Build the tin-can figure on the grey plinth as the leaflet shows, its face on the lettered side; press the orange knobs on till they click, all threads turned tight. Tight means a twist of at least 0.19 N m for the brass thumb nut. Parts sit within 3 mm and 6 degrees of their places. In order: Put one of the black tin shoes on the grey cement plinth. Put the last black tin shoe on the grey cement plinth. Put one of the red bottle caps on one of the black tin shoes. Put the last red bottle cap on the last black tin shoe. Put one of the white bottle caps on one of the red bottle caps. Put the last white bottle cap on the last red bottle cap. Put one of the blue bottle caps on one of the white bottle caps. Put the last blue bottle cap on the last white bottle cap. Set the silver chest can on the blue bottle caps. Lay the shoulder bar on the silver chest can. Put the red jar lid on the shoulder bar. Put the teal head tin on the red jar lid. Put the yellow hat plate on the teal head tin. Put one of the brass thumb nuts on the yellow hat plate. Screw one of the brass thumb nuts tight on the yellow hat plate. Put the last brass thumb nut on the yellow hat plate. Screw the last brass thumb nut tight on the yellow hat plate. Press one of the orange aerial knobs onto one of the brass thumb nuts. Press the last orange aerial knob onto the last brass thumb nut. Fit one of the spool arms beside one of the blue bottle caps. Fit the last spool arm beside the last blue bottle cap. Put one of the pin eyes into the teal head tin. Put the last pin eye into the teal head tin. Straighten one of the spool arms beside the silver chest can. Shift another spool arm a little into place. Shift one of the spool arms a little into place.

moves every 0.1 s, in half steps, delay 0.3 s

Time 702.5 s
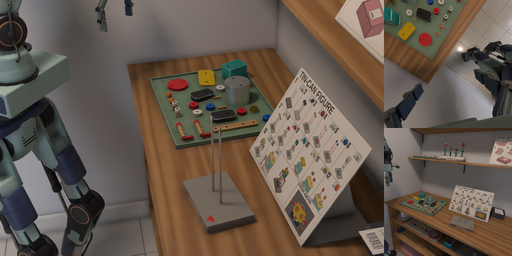C533 R429689711500600500452501413138e385573651

hold
R504496491
R511490477
R521480453
R533472432
R541468417
R542466411
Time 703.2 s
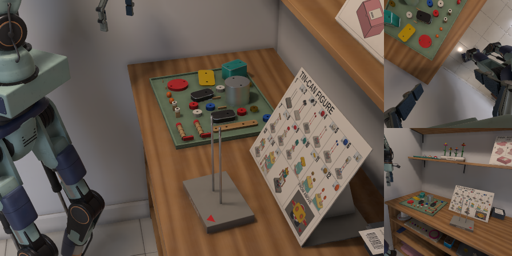C533 R430688708500600500452501412138e384573649

R541466409496498497500
R543466408494494492500
R543466408491490487500
R544466410491488482500
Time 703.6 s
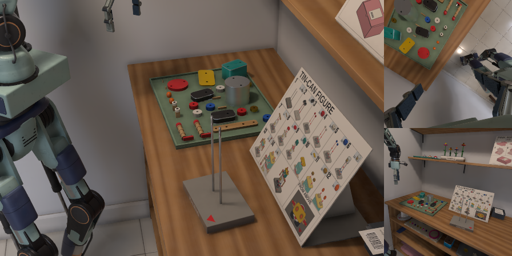C533 R439681690501600501452501412138e379570641

R544466410490488480500
R547466407489488479500
R546468405489488479500
R545468408490488480500
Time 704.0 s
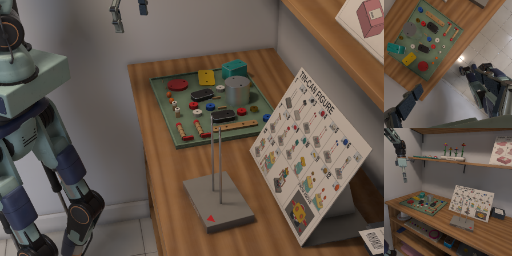C533 R447675672510599497458501409138e372568635

R545468408492488479500
R546470409492488479500
R543472413493488481500
R538476420495492485500
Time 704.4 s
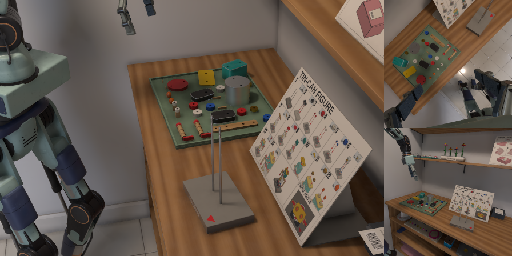C533 R458666649527596492468501405138e363567630

R531480433496494488500
R524484454
R513492473498500496500
R506498490
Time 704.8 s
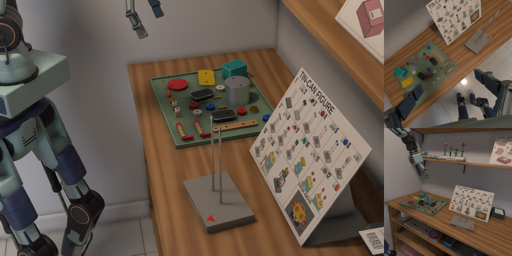C533 R466661631539592491475501403138e358567628

hold
hold
hold
B501500503
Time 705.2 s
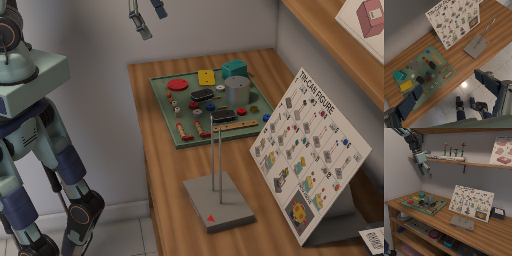C533 R469659626541591490476501403138e358567627

B503499512
B505498525
B508497538
B511496549
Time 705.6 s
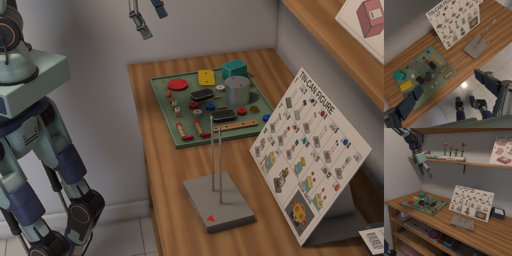C533 R469659626541591490476500403138e358567627

B513496557
B515495566
B516495572
B517495576
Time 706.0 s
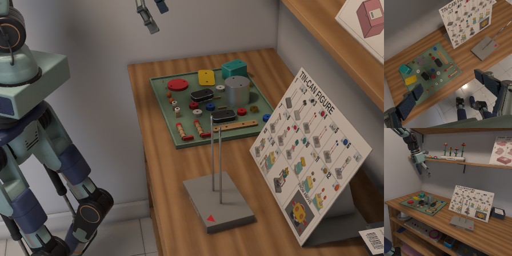C533 R472659638542591495489500401138e361567625

B517495576
B517494577
B516495574
B515495569
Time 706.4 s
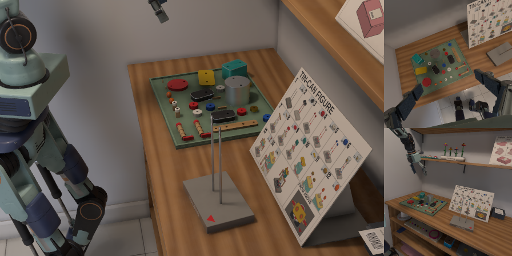C533 R473659655542591503507500400138e367567622

B513496562
B512496553
B510497543
B507497532
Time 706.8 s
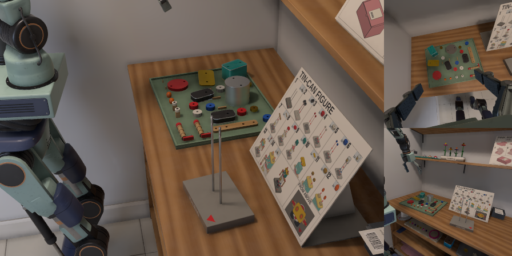C533 R470659678540591513532500405138e375567620

B504498520
hold
hold
B500500500
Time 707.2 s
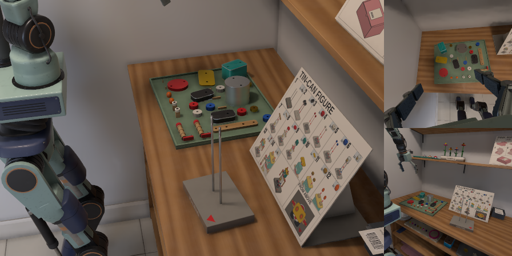C533 R466659689538591518543500410138e379567620

R500506500
R500518500e500518500
R500536500e500536500
R500548500e501544502
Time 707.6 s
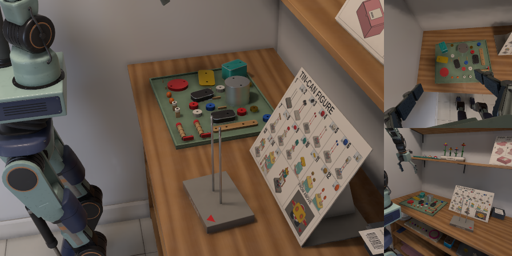C533 R466659689538591519543500410138e380567619

R500550500e502542504
R500546500e501542502
R500542500e500542500
R500536500e499542498
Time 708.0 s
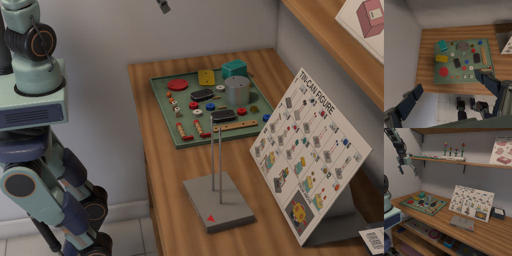C533 R466668689538591519543500410138e380573620

R500524500e497538495
hold
hold
hold
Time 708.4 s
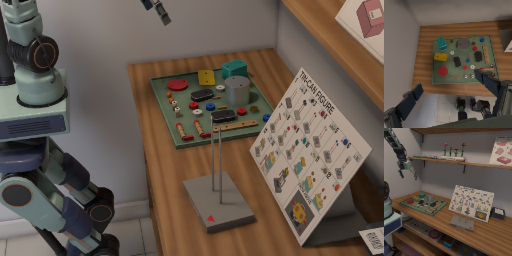C533 R466676690538591519543500410138e380582620

hold
hold
R509498491500500500492
R521502480500500500474
R537524468499504503500
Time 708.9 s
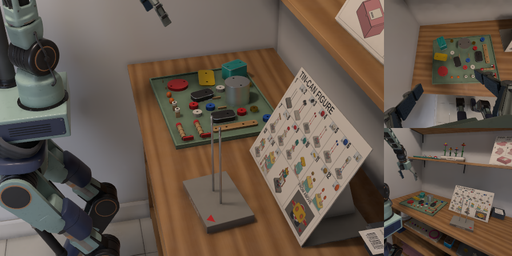C533 R466677690538591519543500410138e380585619

R548550458497506504462
R554568452498506505500
R555572450498508505467
R555574450496510506500
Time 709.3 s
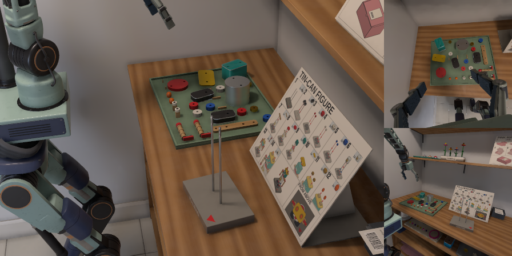C533 R470678686538591518543501410118e381585620

R554576452496508506468
R552578453496508506500
R553578450498510505500
R552576453497510504500
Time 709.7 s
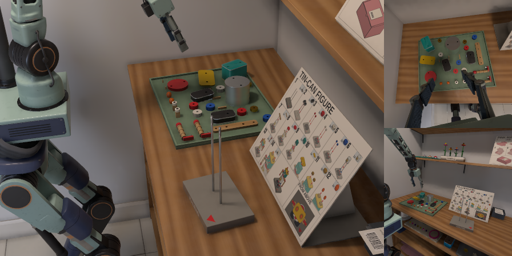C533 R482694675534593514537501407074e391586629

R553578450497508504500
R552578453498508505500
R552578453498508505500
R550574457498508505500
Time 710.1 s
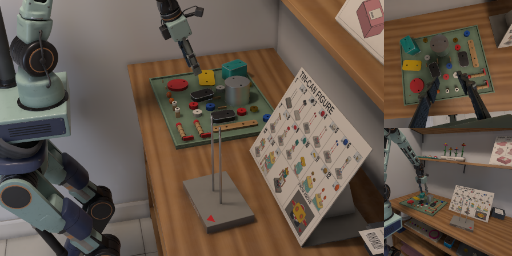C533 R494711665530595510531500405054e407590638

R542562463499506503500
R532546470
R521530480500500500500
R511514490
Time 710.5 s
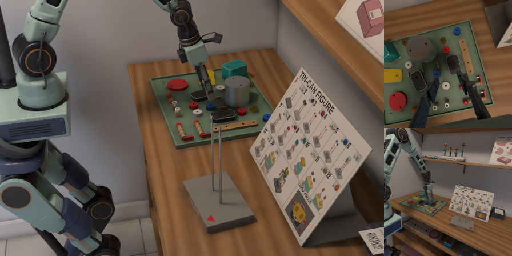C533 R505727655526596507525500403054e425599641

hold
hold
hold
R500512500
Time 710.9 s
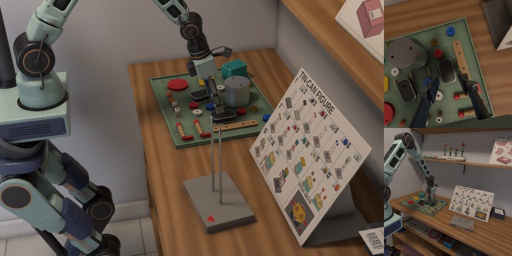C533 R511735650525597507524500403054e433604640

R503526501
R503536501
R501538502
R500532500
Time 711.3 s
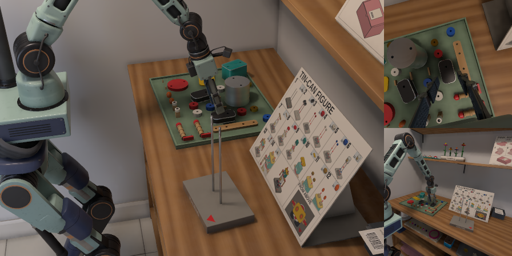C533 R511735650526596507524500403054e434604640

R500522500
R500510500
hold
R500500500
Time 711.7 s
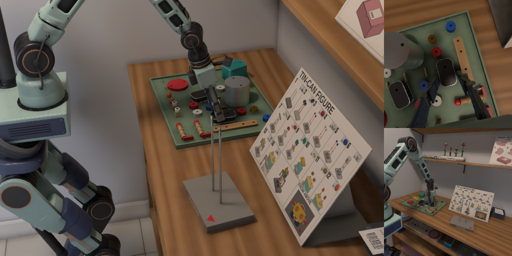C533 R511743650525596507524500403054e438608640

R500500500500502500460
R500500500500502500460
R500500500500500500460
R500500500500500500460
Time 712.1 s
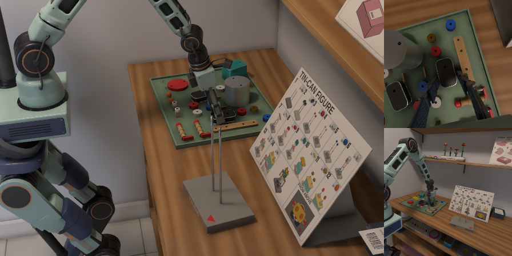C533 R511744650526596507524500403054e439608640

R500500500500500500490
R500500500500500500490
R500500500500500500490
hold
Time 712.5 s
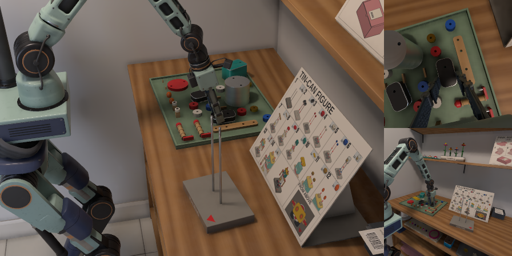C533 R511744650526596506524500403045e439608640

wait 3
R500482500
R501460497
R499434485
R498418470
R496412453500498500500
R494412440
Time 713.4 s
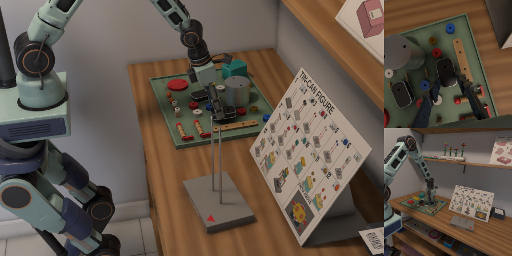C533 R511739650526596507524500403045e437606640

R494420431
R493424425498498501500
R493428420
R494432418501498502500
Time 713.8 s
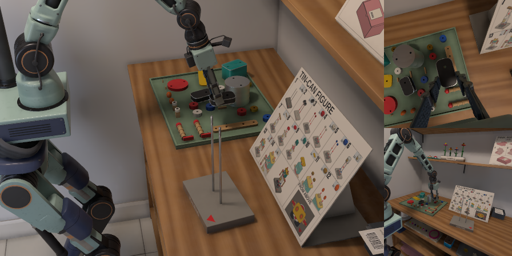C533 R510720639526596507524500403045e426597634

R494434413501498502500
R493438411
R494442413498498501500
R493444411
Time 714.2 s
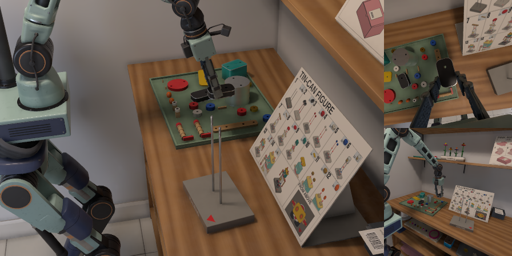C533 R508704621526596507526500403045e417592626

R493444407500498500500
R492446405
R492448405500498500500
R492452405500496500500
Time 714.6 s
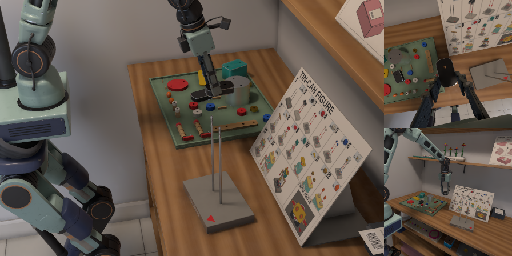C533 R506691602525596507528500404045e412590620

R492456405
R492458401498498501500
R492464401e526512476
R491466399500498500500e530516471
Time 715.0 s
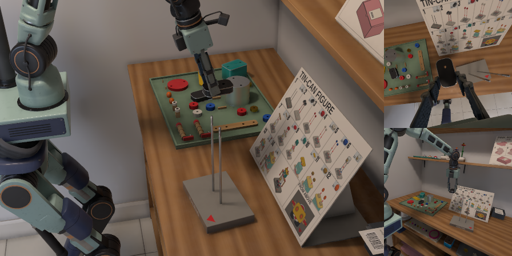C533 R505680581525596508530500405045e411590615

R491474399
R492482396
R492500405
R493518420497498499500
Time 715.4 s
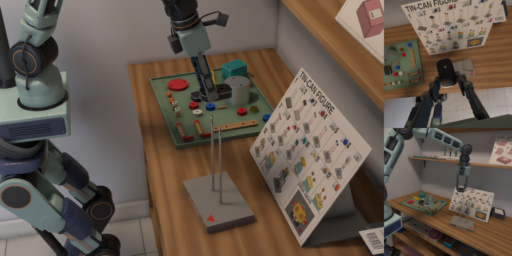C533 R502672560525596509531501405045e417593609

R496528448
R498530474
R501520493
hold
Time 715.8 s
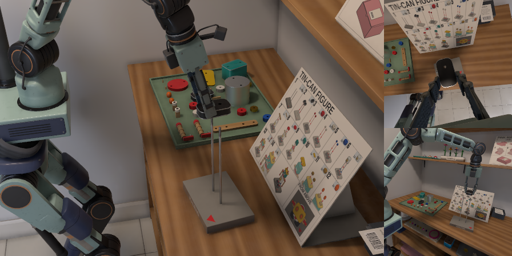C533 R501672543525596509532501405045e423598599

hold
hold
R500502500
R499506498
R499508498
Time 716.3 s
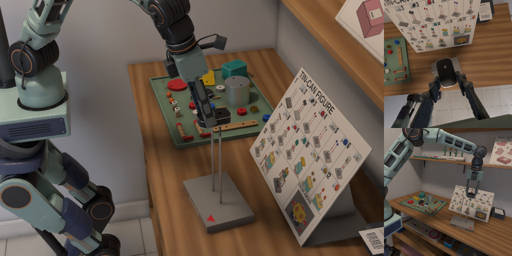C533 R501676539525596508532499405045e424600597

R499508498501502502500
R499508498
R501510497
R501510497
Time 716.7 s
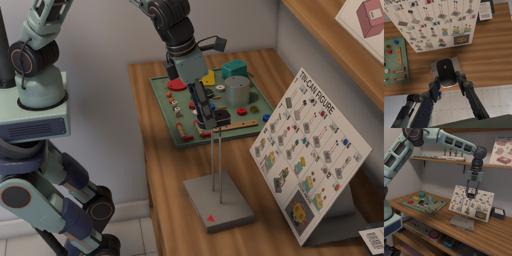C533 R501677539525597508532499405045e424600597

R500510500
R500508500
R500508500
R500508500
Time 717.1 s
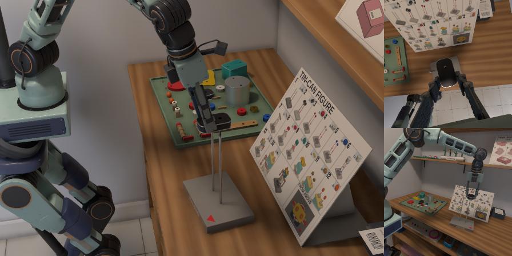C533 R501679538524597508531500405045e425600597

R500510500
R500510500
R500510500
R500506500
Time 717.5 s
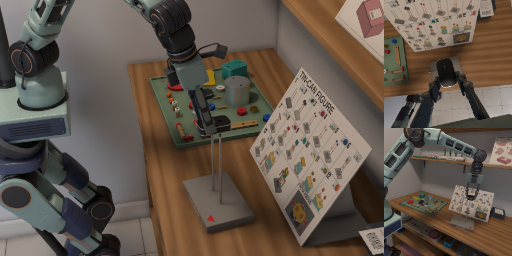C533 R501681538524597508531500405045e425601597

hold
hold
R500516500
R500532500
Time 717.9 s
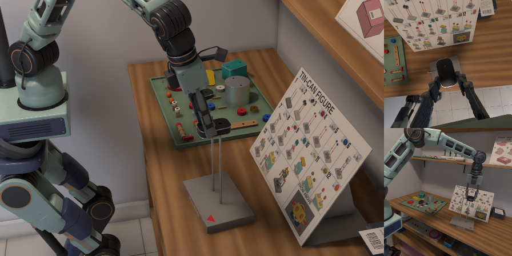C533 R501683538524597508531500405045e426601596

R500554500
R500568500
R501580502
R501580502
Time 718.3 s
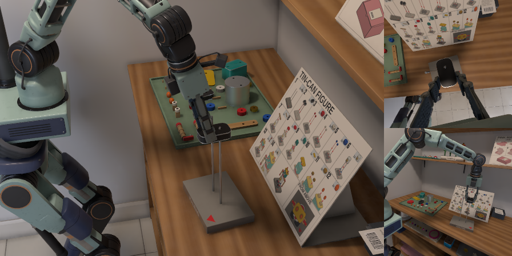C533 R501688538524597508531500405045e426601596

R501580502
R500582500
R501580502
R500582500
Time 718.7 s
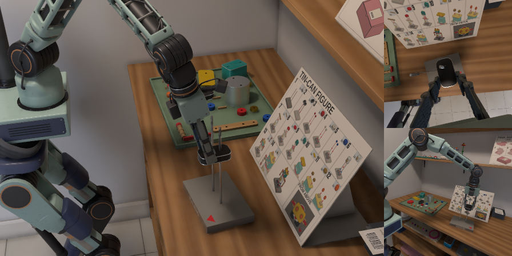C533 R501702538524597508531500405045e430604594

R500580500
R501580502e527532486
R500572500
R501564502
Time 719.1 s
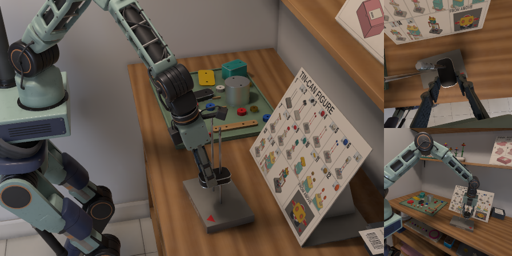C533 R501722538524597508532500405045e434610590

R501546502
R500530500500500500513
R500516500
hold
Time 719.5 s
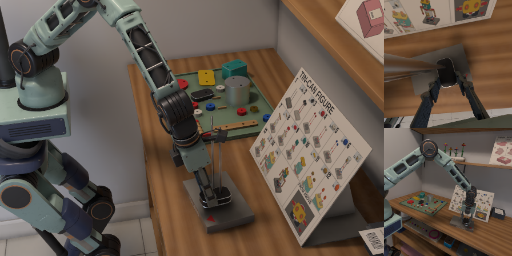C533 R501737538525597508531500405045e439616586

R500500500
R500500500
hold
hold
